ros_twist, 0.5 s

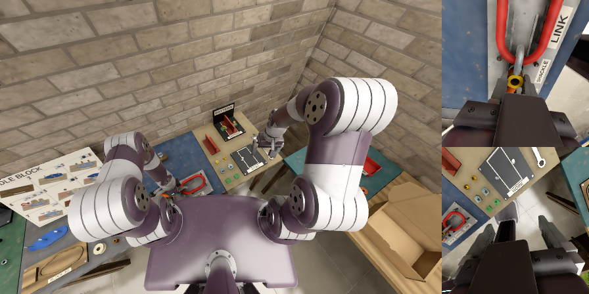R 356 -209 286, 0 0 -100, 0 -100 0, 94. L 242 246 58, -1 0 -100, -89 -46 1, 32. Base. Camera 11 -1 883, 53 -1 -85, -2 -100 0

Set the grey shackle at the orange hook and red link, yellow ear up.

right_twist: {linear: {x: 0.000, y: 0.000, z: 0.000}, angular: {x: 0.00, y: 0.00, z: 0.00}}
right_gripper: {position: 0.094}
left_twist: {linear: {x: -0.008, y: 0.014, z: -0.002}, angular: {x: 0.00, y: 0.00, z: -0.02}}
left_gripper: {position: 0.046}
cmd_vel: {linear: {x: 0.000, y: 0.000}, angular: {z: 0.000}}
